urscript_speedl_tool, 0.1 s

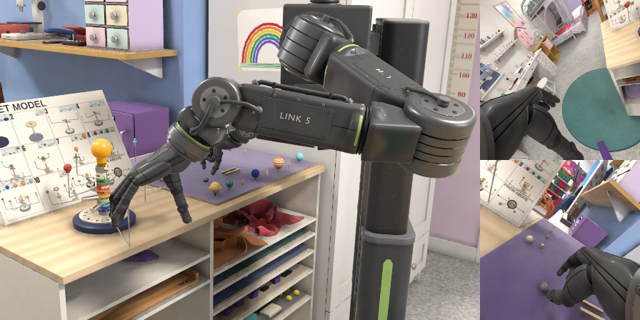R -83 478 1594, -22 98 3, -68 -18 71, 16, tips 13 19 105, 12 60 105, 6 37 62, -8 34 55, -18 33 50. L -123 309 777, 0 100 0, 100 0 3, 81, tips 13 10 103, 18 -89 104, 3 -90 105, -11 -90 102, -24 -88 86. Base. Camera 525, 1 27 96, 100 -2 0

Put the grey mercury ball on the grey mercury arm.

speedl(in_tool([-0.007, 0.002, -0.009, 0.10, 0.39, 0.50]), a=5) # right
rq_move(203) # right
set_thumb([0.000, 0.000, 0.000]) # right
set_index([0.000, 0.000, 0.000]) # right
set_middle([0.000, 0.000, 0.000]) # right
set_ring([0.000, 0.000, 0.000]) # right
set_little([0.000, 0.000, 0.000]) # right
speedl(in_tool([0.000, 0.000, 0.000, 0.00, 0.00, 0.00]), a=5) # left
rq_move(0) # left
set_thumb([0.000, 0.000, 0.000]) # left
set_index([0.000, 0.000, 0.000]) # left
set_middle([0.000, 0.000, 0.000]) # left
set_ring([0.000, 0.000, 0.000]) # left
set_little([0.000, 0.000, 0.000]) # left
set_base([0.000, 0.000, 0.00])
